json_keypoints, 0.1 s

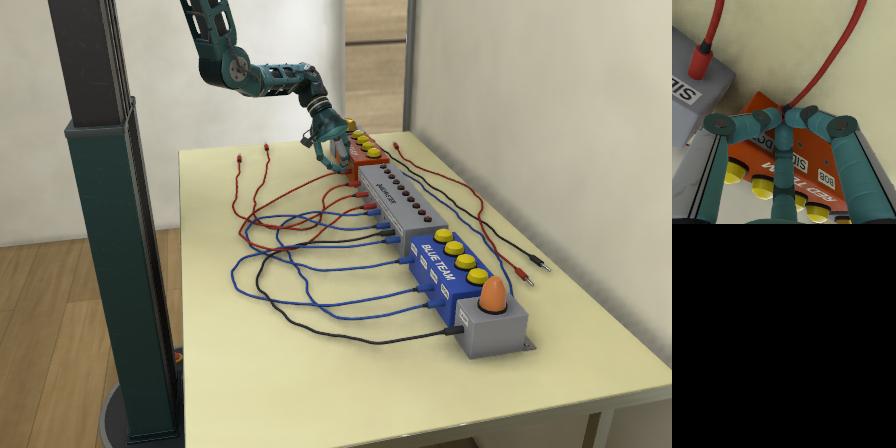R 417 149 832, 30 1 -95, -22 97 -6, 4, tips 0 -12 151, 9 5 151, -7 4 149. Base. Camera 123 -1321 1417, 17 88 -45, 98 -19 -1
{"arm": {"points": [381.5, 147.4, 946.2, 420.0, 137.2, 832.4, 414.8, 160.3, 831.0], "thumb": [0.0, -11.7, 150.6], "index": [8.9, 5.1, 151.4], "middle": [-7.3, 4.2, 149.0]}, "base": [0.0, 0.0, 0.000]}

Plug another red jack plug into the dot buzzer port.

{"arm": {"points": [380.6, 147.3, 945.9, 419.4, 135.7, 832.2, 413.7, 161.2, 830.6], "thumb": [0.0, -13.7, 150.6], "index": [9.9, 6.1, 151.4], "middle": [-8.3, 5.2, 149.0]}, "base": [-0.1, 0.0, 0.000]}
